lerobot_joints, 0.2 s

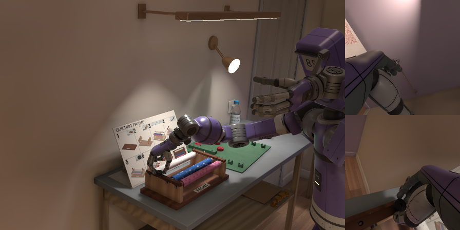R joints 69 30 -42 83 34 -80 34, 617 -194 121, 0 1 -100, 100 -6 0, 25, tips 14 28 124, 24 69 125, 6 66 125, -10 41 58. L joints 34 123 24 132 -112 69 1, 407 301 589, 96 -27 -1, -26 -93 28, 96, tips 15 12 123, 21 -106 124, 4 -106 125, -13 -107 122. Torso joints 515. Base. Camera 696 1196 805, -8 -95 -30, -100 7 4
{"right_j1.pos": 68.9, "right_j2.pos": 30.4, "right_j3.pos": -41.9, "right_j4.pos": 82.7, "right_j5.pos": 33.9, "right_j6.pos": -80.3, "right_j7.pos": 34.3, "right_grip.pos": 26, "right_thumb_x.pos": 14.2, "right_thumb_y.pos": 27.6, "right_thumb_z.pos": 124.2, "right_index_x.pos": 24.1, "right_index_y.pos": 68.8, "right_index_z.pos": 125.4, "right_middle_x.pos": 6.1, "right_middle_y.pos": 65.6, "right_middle_z.pos": 124.8, "right_ring_x.pos": -9.7, "right_ring_y.pos": 41.1, "right_ring_z.pos": 57.6, "left_j1.pos": 33.8, "left_j2.pos": 123.2, "left_j3.pos": 23.6, "left_j4.pos": 132.1, "left_j5.pos": -112.0, "left_j6.pos": 69.2, "left_j7.pos": 0.9, "left_grip.pos": 100, "left_thumb_x.pos": 15.0, "left_thumb_y.pos": 12.0, "left_thumb_z.pos": 123.1, "left_index_x.pos": 21.1, "left_index_y.pos": -105.6, "left_index_z.pos": 124.2, "left_middle_x.pos": 3.9, "left_middle_y.pos": -106.2, "left_middle_z.pos": 125.3, "left_ring_x.pos": -12.6, "left_ring_y.pos": -106.9, "left_ring_z.pos": 121.5, "t1.pos": 515.3, "forward.pos": 0.0, "left.pos": 0.0, "turn_left.pos": 0.0}

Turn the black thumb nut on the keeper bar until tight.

{"right_j1.pos": 68.9, "right_j2.pos": 30.4, "right_j3.pos": -41.9, "right_j4.pos": 82.8, "right_j5.pos": 33.9, "right_j6.pos": -80.3, "right_j7.pos": 34.3, "right_grip.pos": 28, "right_thumb_x.pos": 14.2, "right_thumb_y.pos": 25.6, "right_thumb_z.pos": 124.2, "right_index_x.pos": 24.1, "right_index_y.pos": 67.8, "right_index_z.pos": 125.4, "right_middle_x.pos": 6.0, "right_middle_y.pos": 67.6, "right_middle_z.pos": 124.8, "right_ring_x.pos": -9.7, "right_ring_y.pos": 41.1, "right_ring_z.pos": 60.6, "left_j1.pos": 33.8, "left_j2.pos": 123.2, "left_j3.pos": 23.6, "left_j4.pos": 132.1, "left_j5.pos": -112.0, "left_j6.pos": 69.2, "left_j7.pos": 0.9, "left_grip.pos": 100, "left_thumb_x.pos": 15.0, "left_thumb_y.pos": 12.0, "left_thumb_z.pos": 123.1, "left_index_x.pos": 21.1, "left_index_y.pos": -105.6, "left_index_z.pos": 124.2, "left_middle_x.pos": 3.9, "left_middle_y.pos": -106.2, "left_middle_z.pos": 125.3, "left_ring_x.pos": -12.6, "left_ring_y.pos": -106.9, "left_ring_z.pos": 121.5, "t1.pos": 515.3, "forward.pos": 0.1, "left.pos": -0.1, "turn_left.pos": 0.0}
